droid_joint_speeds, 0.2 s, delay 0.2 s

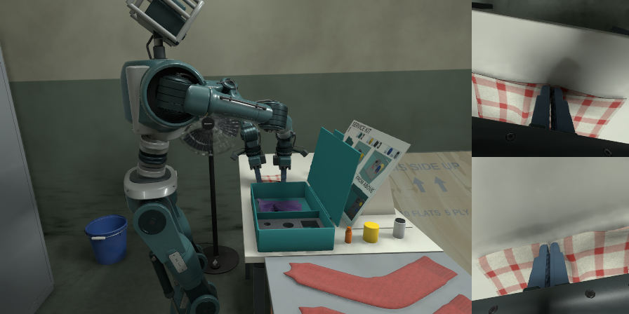R joints 75 -3 -107 56 87 -66 -99, 494 47 834, 1 3 -100, -33 -94 -3, 2. L joints 86 25 -125 107 62 -53 76, 399 83 835, 17 -7 -98, 33 94 -1, 4. Torso joints 464. Base. Camera -21 -1085 1309, 25 93 -28, 96 -27 -3

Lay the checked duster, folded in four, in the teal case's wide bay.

[0.17, 0.13, 0.06, 0.35, -0.01, -0.12, 0.19, 0.97, 0.18, 0.09, 0.08, 0.23, 0.10, -0.15, 0.02, 0.96, 0.001, 0.000, 0.000, 0.00]
